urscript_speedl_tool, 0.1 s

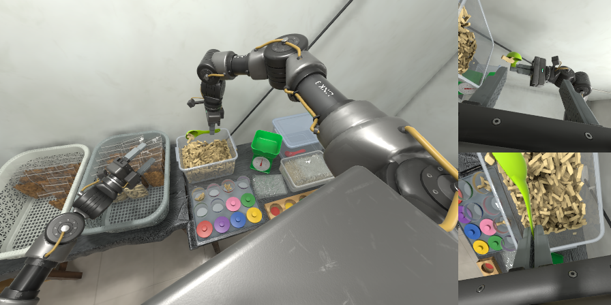R -77 546 548, -10 99 -9, -20 7 98, 2. L -294 489 375, 50 0 87, 0 -100 0, 75. Base. Head -30 52. Camera 840, 0 79 62, 100 0 0

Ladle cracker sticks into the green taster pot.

speedl(in_tool([0.031, 0.001, -0.029, 0.04, 0.08, -0.35]), a=5) # right
rq_move(254) # right
speedl(in_tool([-0.076, -0.071, 0.202, 0.00, 0.00, 0.00]), a=5) # left
rq_move(81) # left
set_base([0.000, 0.000, 0.00])
set_head([0.00, 0.00])
